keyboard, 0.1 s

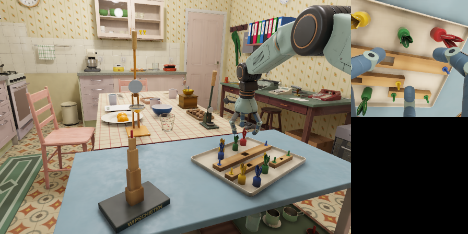R 303 301 844, 7 99 14, 93 -12 34, 74, tips 0 -45 147, 39 22 147, -39 23 147. Base. Camera 1177, 0 29 96, 100 -2 0

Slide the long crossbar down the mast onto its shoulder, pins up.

> d6 s3 e6 j1
